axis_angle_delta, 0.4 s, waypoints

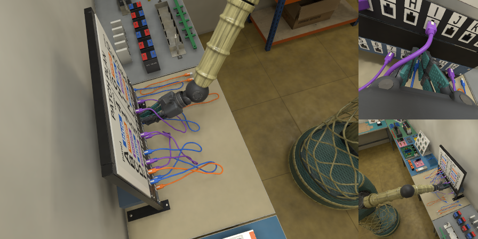R 995 -451 949, 91 -17 -37, -19 -98 0, 12. Base. Camera 981 39 1757, -11 -46 -88, -89 43 -12

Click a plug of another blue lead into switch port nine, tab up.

position: -0.1 0.1 0.0; rotation: -0.15 -0.99 0.04 1.2; gripper: 0.0
base: 0.0 0.0 0.0
